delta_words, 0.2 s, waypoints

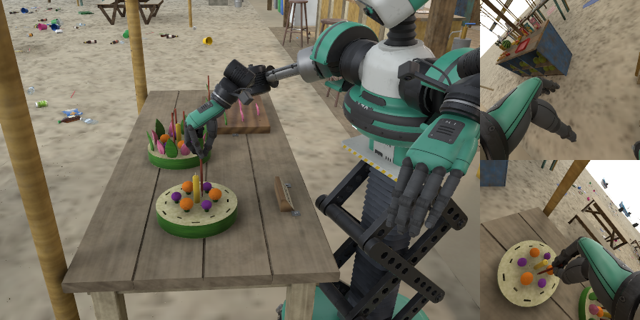R -100 462 956, -3 100 1, -94 -2 -33, 0, tips 15 39 124, 24 49 125, 6 51 125, -10 40 63, -22 39 58. L 260 331 507, 1 100 0, 73 0 69, 96, tips 15 12 123, 21 -106 124, 4 -106 125, -13 -107 122, -28 -104 102. Base. Camera 612, 0 45 89, 100 0 0

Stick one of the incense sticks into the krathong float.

R left 3 down 7 away 2 tipright 1t500501499i500499500m500499499r500500500l500500500 L near 1 B500501500
